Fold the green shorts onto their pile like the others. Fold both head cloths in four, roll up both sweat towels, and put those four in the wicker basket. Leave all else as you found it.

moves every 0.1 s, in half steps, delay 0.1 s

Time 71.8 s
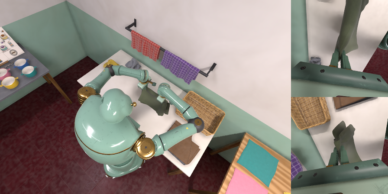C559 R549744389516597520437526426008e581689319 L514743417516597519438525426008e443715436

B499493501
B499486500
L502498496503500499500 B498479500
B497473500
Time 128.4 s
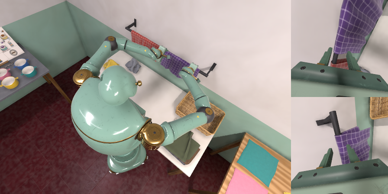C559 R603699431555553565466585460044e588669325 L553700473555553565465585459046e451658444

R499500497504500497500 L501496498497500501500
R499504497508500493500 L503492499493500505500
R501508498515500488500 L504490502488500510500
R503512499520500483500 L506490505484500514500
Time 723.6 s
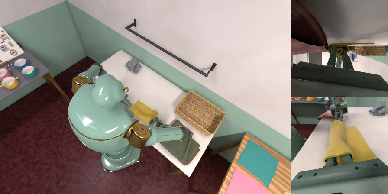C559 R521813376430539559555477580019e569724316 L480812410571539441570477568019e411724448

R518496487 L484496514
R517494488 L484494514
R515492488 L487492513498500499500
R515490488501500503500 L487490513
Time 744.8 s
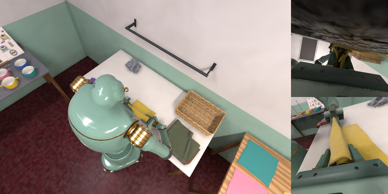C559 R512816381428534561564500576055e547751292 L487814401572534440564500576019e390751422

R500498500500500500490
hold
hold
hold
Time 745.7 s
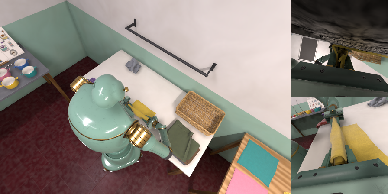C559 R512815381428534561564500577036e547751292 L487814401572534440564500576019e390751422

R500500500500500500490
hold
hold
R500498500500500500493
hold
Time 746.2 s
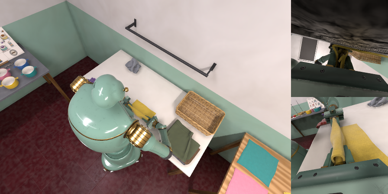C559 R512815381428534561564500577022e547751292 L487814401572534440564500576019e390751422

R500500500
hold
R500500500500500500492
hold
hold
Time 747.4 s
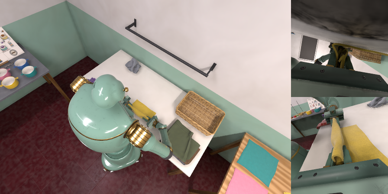C559 R513814381428534560564500577019e548750291 L487813402572534439564500576018e390751422

R509462513504500504500 L511464514497500496500
R513458518505500507500 L514460516496500496500
R517458520505500507500 L517458520494500495500
R520458523505500507500 L521460524493500492500
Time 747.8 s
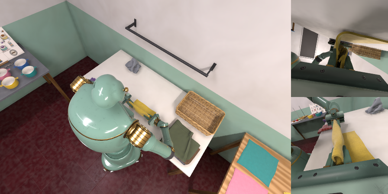C559 R515805384427529562564500576018e550748291 L490805405573530439564500577018e390749425

R520460526507500508500 L522462527493500492500
R522462527507500508500 L522462527493500492500
R522464527507500508504 L523462525494500490500
R524462528507500508500 L523462525494500490500
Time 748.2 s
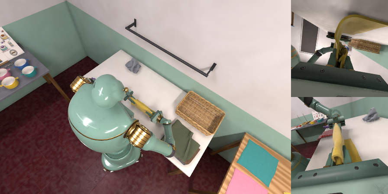C559 R520796391425521563564500577018e552747295 L495795412575521437564500577018e394748427

R522462527509500509500 L524462528493500492500
R523464525507500508500 L522464527493500492500
R520470522505500507500 L519470525493500492500
R518474518506502505500 L515476519494500495500
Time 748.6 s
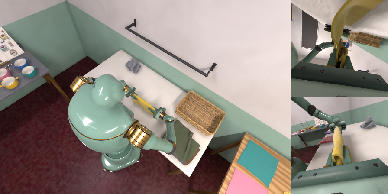C559 R525788397424513563564500577018e554746300 L500788418576513436565500576018e398747429

R512482513504502504500 L509482513497500496500
R508490506 L504488509499500497500
R504494502502500501500
hold
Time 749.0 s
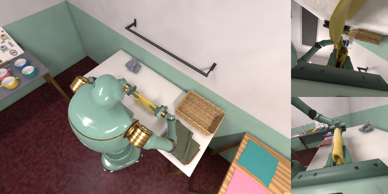C559 R527786399424511564564499577018e554746302 L502785420576511436565500576018e400747430

hold
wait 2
R501500498492502507500 L497500501493498505500
R501500498484502514500 L497500501482498513500
R501500498469504525500e511490501 L497500501469496525500
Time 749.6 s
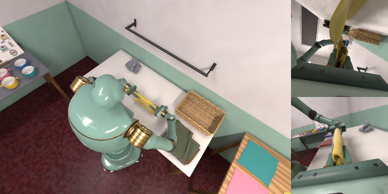C559 R527786399424510564565505576018e554746302 L502785420576510436564505577018e400747430

R501500498456506538500 L498500499454494537500
R501500498444508548500 L498500499443492547500
R499500497434510554500 L497500501436490555500
R499500497431510557500 L496500500433490558500
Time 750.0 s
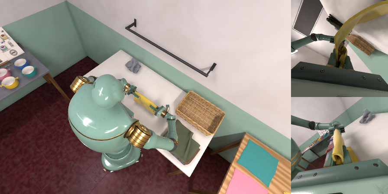C559 R527786399424510564561543567018e556744303 L502785420576510436555543572017e400746431

R501498498431510557500 L497500501431490557500
R504500497431510557500 L497500501431490557500
R502500496431510557500 L497500501433490558500e500484518
R501500498432510555500 L497500501433490558500
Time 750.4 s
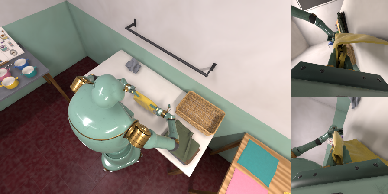C559 R527786399424510564529593521018e558742303 L502785420576509436516593533017e401743435

R501500498432510555500 L496500503432490560500
R504500497431510557500 L495500502432490560500
R504500497431510557500e514482507 L497502501433490558500
R504500497432510555500 L497502501433490558500
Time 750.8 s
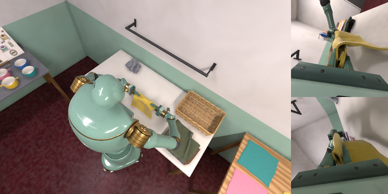C559 R527786399424510564487594469017e561739305 L502785420576510436472594482017e402740437

R503502495431510557500 L496500503432490560500
R502502496431510557500 L495500502432490560500
R504500497432508555500 L495502502433490558500
R502500496432508555500 L496502503433490558500
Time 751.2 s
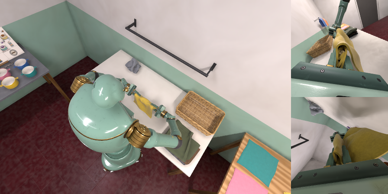C559 R527786399424510564450553432017e563736307 L502785419576510436441553439017e403738440

R502500496432510555500 L496502503433490558500
R502500496439508550500 L495500502440492552500
R502500496447506543500 L496500500449494544500
R502500496462504530500 L496502503464494531500
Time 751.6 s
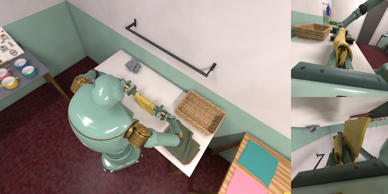C559 R527786399424510564435494424016e565734308 L502785420576509436436494423017e404735442

R502502496478504518500 L495502502478496520500
R502500496488502510500 L496500500490500511500
L496500500496500504500
L497502501499500502500
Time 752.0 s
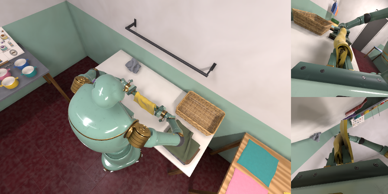C559 R527786399424510564436475428016e565733309 L502785420576510436440475424017e404734442

hold
hold
L495500502
hold
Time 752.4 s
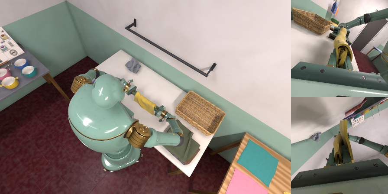C559 R527786399424510564436474428016e565733309 L502785420576510436440475424017e405734442

hold
hold
hold
hold
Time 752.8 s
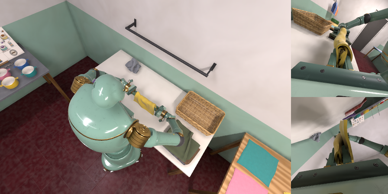C559 R527786399424510564436474428016e565733309 L502785420576510436440475424017e405734442

hold
hold
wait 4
B500503500
B500511500
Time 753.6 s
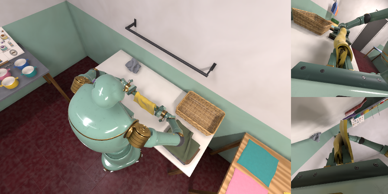C559 R527786399424510564436474428016e565733309 L502785420576510436440475424017e404734442

B500520500
B500528500
B500535499
B499542499
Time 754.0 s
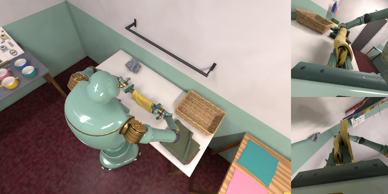C559 R518786407424510564436474428016e555733317 L493785427576510436440475424017e395734450

B499547500
B500551500
B500554499
B499555499
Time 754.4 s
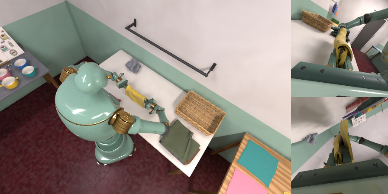C559 R500786421424510564436474428016e538733330 L476785442576510436440475425017e378734464

B499554500
B500552500
B500548499
B500543499
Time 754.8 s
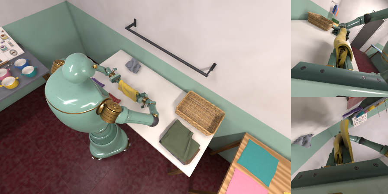C559 R482786436424510565435474428016e520733345 L458785456576509436439475425017e361734479

B500537500
B499530500
B499522500
B500513500
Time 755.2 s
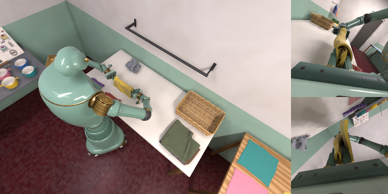C559 R473786444424510565435474428016e512733352 L448785464576509436439475425017e352734486

hold
hold
hold
hold
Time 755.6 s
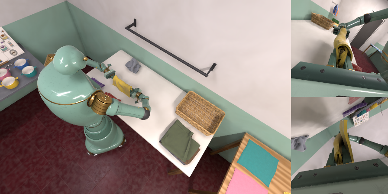C559 R472786445424510565435474428016e509733354 L447785465576510436439475425017e349734488

hold
hold
hold
R500498500500500500500 L500498500500500500500
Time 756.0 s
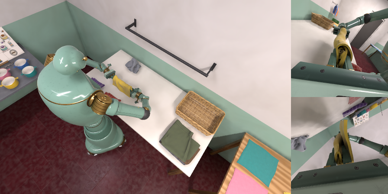C559 R471786445424510565435474428016e509733354 L447785465576510436439475425017e349734488

hold
R502500501 L499500502
R505500503 L502502505
R511500510499500497500 L508502511501500503500
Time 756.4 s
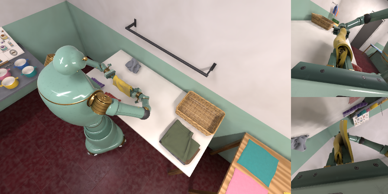C559 R472785445424510565435475428016e509733355 L448785466576509436439475425017e350735488

R514502516497500496500 L513502518503500504500
R520506523496500496500 L517504524504500506500
R522508527494500495500 L521508529505500507500
R522508527494500495500 L521510529505500507500
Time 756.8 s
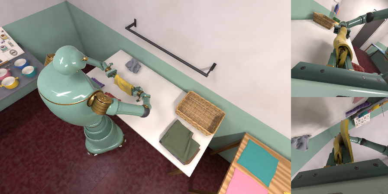C559 R475786450424513564435475428016e509733358 L451786470576513436440475424017e353734489

R523510525494500495500 L520510526505500507500
R520512523493500492500 L518512522505498507500
R517514520493500492500 L514514521505498507500
R514516516495500493500 L512516517505500507500
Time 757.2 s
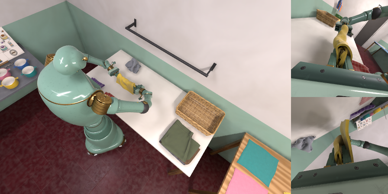C559 R480789456425520563434475429016e507732367 L456789476575519437442475423017e361733489

R512516511495500493500 L511518514507500508500
R508518506494500495500 L507520508507500508500
R505522503494502495500 L503522504505500507500
R502528501493502492500 L502526501505498507500
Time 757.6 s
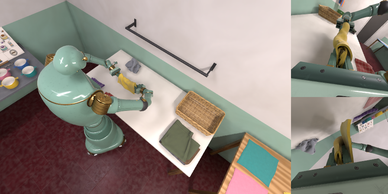C559 R482793458426525562433475430016e505733371 L458793478574526437442475422017e366734488

R500532500493500492500 L500532500507498508500
R496530498495500493500 L496530498505500507500
R494524495494500495500 L493524492504500506500
R489518486496500496500 L486520484504500506500
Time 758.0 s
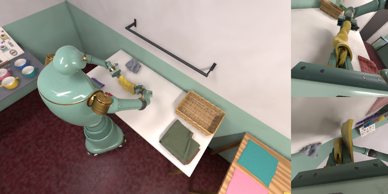C559 R481799458427531561432476431016e503734373 L458798477573531439444476421017e368735486

R482516478496500496500 L480516478504500506500
R481516475496502496500 L479516476504500504500
R481516475496500496500 L480516477504500504500
R482518478496500496500 L481516479504500506500
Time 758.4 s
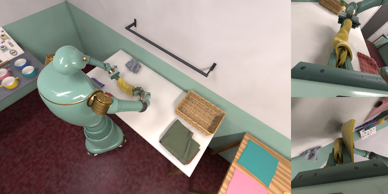C559 R477804453428535560431476432016e505735368 L454803472572535440445476420017e363736487

R485518481496500496500 L483516480504500506500
R488514483496500496500 L486516484504500504500
R489512486496500496500 L488512487504500504500
R492508489497500496500 L491508491
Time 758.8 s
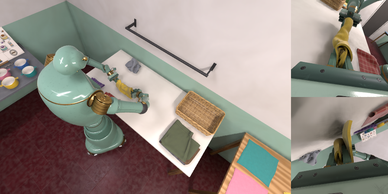C559 R474807450430539559430476433016e505735366 L451806468570540441446476419017e360736487

R496504494 L494504495
R499502497
hold
R501500498 L499500502
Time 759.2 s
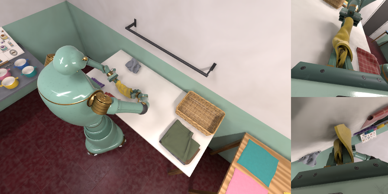C559 R473808449430540559430476432016e505735365 L451807467570540441446476419017e360736487

hold
hold
hold
R500504496 L495504497
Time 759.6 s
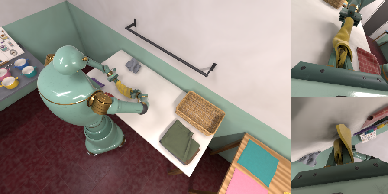C559 R473808449430540559430476432016e505735365 L451807468570540441446477419017e360736487

R497508492 L491508495
R496508489 L491508495
R498506490498500499510 L490508497501500503510
R503504495498500499507 L493506501501500503507
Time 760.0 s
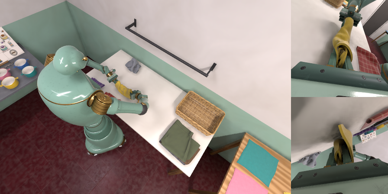C559 R472810448430540559430476433022e505736365 L450809467570540441446476420017e359737486

R506500501500500500507 L499500506502500501517
R506498505 L503498508
R508498506501500498508 L504500509500500500525
R509498505 L503500508
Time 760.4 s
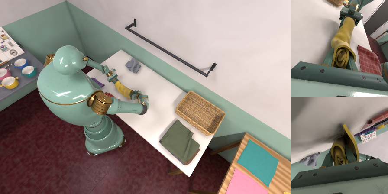C559 R474810448430540559430476433042e505736365 L449809468570541441446477419042e360737486

R507498504500500500500 L502498510
R506500501 L499498506
R505500498 L498500504
R507498495 L495500506
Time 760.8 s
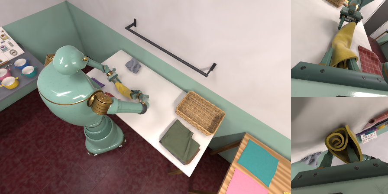C559 R476810448430541559430477433042e504736366 L450809470570541441446477419042e361737486

R510498494500500500503 L491498509500500500503
R513500491 L487498512
R515500488 L487500513500500500503
R516500486 L486500515
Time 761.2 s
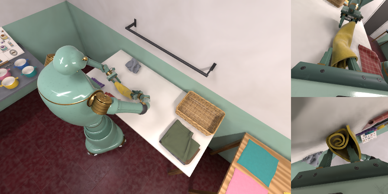C559 R478810447430541559430477433045e505736366 L448809472570541441446477419046e360736487

R518500487 L484500514
R518498487 L483498516
R517498488 L483498516
R517498488 L484498514
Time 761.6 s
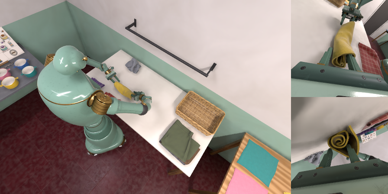C559 R482810444430541559430477433045e506735364 L444809476570541441446477419046e358736487

R516498486 L484498514
R516498486 L484498514
R518498487 L484498514
R518498487 L484498514
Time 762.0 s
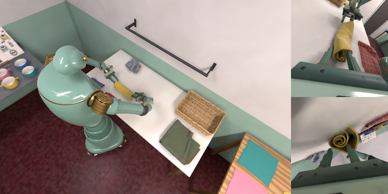C559 R486810441430541559430477433045e507734362 L440809479570541441446477419046e356735488

R516496486 L485496512
R514496485 L485496512
R513494487 L485494512
R513494488 L486494511
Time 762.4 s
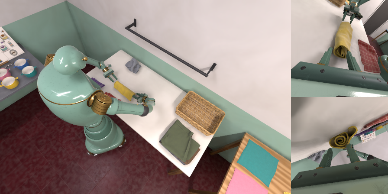C559 R489809438430541559430477433045e507734361 L437808482570541441446477419046e355734489

R510496489 L489496508
R505498494 L493496505
R504498497 L495498502
L497498501
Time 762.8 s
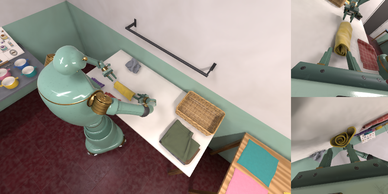C559 R491808436430541559430477433045e508733360 L435807484570541441446477419046e353733489

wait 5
L498500499
hold
hold
hold
R501496498 L501496503500498500500
R502494496 L501492507502496501500
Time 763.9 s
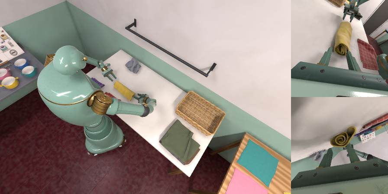C559 R492808436430541559430477433045e508733360 L435807484570541441446476419046e353733489

R503492495 L504488511504494500500
R503490495 L508484515504490500500
R504486493501500503500 L509480522504484500500
R506482492 L510476530506480501500
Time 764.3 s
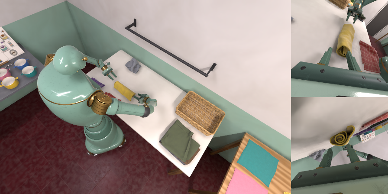C559 R493806435430540559430476433045e510731358 L436804488574543449453479414046e349730491

R506480492502500501500 L510476534507478504500
R507480490502500501500 L510476534507476504500
R505480491 L510478534505476503500
R505480491501500503500 L509478536505474503500
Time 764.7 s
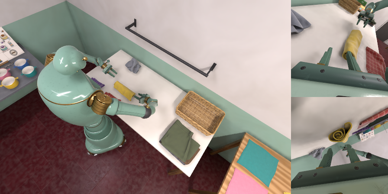C559 R494802434429539559430476432045e511729355 L438800495580547463467482407046e344727492

R505480491504500502500 L508480538505472503500
R506478492505500503500 L505482538505472503500
R506480492505498503500 L503484538504472504500
R506480492506498501500 L502486537504472504500
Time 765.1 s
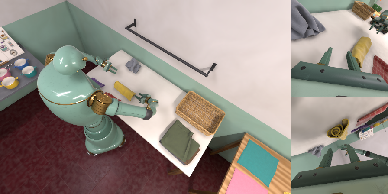C559 R495797432429536560431477431045e513727352 L440795504585550484491485402046e338723494

R504478493506498501500 L500488536503472504500
R504478493506498501500 L498488535503472504500
R506480492506500501500 L495490536503472504500
R505480491506500501500 L496492534503470504503
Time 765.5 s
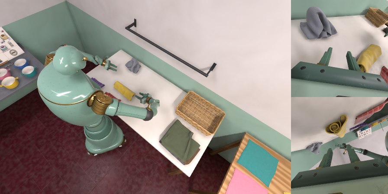C559 R497793430428533561431480430045e514725349 L440793512585553504512487402046e336721494

R504478493506498501500 L494494533503470504500
R505478494505498503500 L491496531503470504500
R504478493505498503500 L489500530500470504500
R504480493506500501500 L487502529500470504500
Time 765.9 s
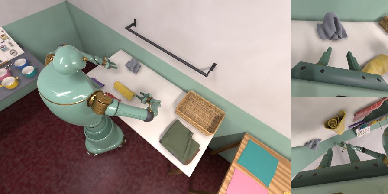C559 R498788429427529562433482428045e515723346 L438792520580555524535489407049e335721494

R505480491506500501500 L486502529503472504500
R505478491506498501500 L483502525503472504500
R504478493506498501500 L481502524503470504500
R504478493506498501500e505488494 L481504524502470505500
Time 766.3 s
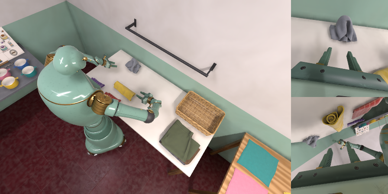C559 R499784427426526563433485427045e516722343 L434793526571557541555491417049e334724492

R504478493507498504500e504488496 L480504521503470504500
R504478493505500503500 L478506518503472504500
R504478493506500501500 L476506517504472504500
R504478493506498501500 L477504515504472504500
